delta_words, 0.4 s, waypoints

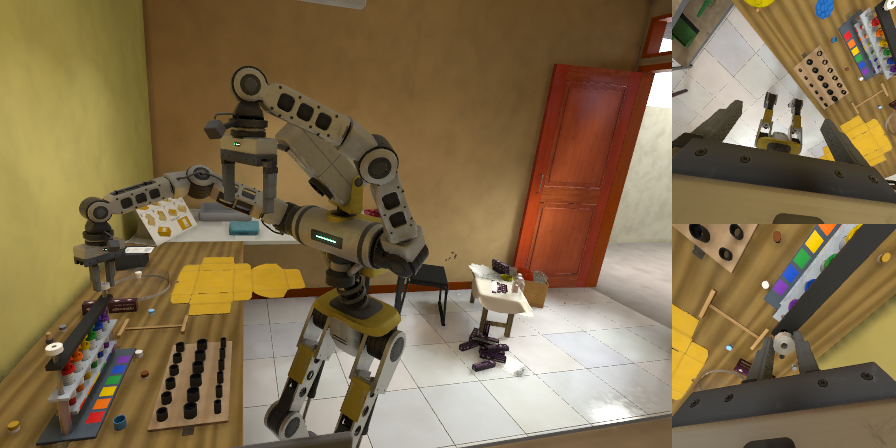R -603 475 939, 0 100 0, -41 0 -91, 28. L -159 161 704, 0 100 0, -76 0 65, 110. Base. Camera 693, 2 27 96, 100 -7 0

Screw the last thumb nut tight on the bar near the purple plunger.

R down 2 away 1 cw 49 close 7 L left 1 up 1 B500500500
